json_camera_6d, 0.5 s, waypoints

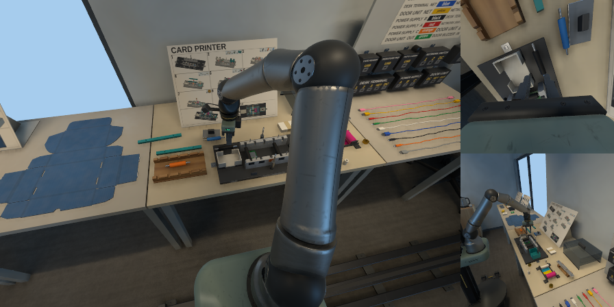R -3 -60 809, 0 64 77, 8 -77 64, 28. Base. Head -11 50. Camera 672, 0 -64 -77
{"arm": {"position": [-0.003, -0.060, 0.809], "rotation": [-0.997, -0.063, 0.054, 0.083, -0.766, 0.637], "gripper": 0.028}, "base": [0.000, 0.000, 0.000], "head": [-0.200, 0.880]}

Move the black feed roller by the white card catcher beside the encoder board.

{"arm": {"position": [-0.020, -0.053, 0.832], "rotation": [-0.980, 0.150, -0.130, -0.198, -0.752, 0.629], "gripper": 0.028}, "base": [0.000, 0.000, 0.000], "head": [-0.200, 0.880]}
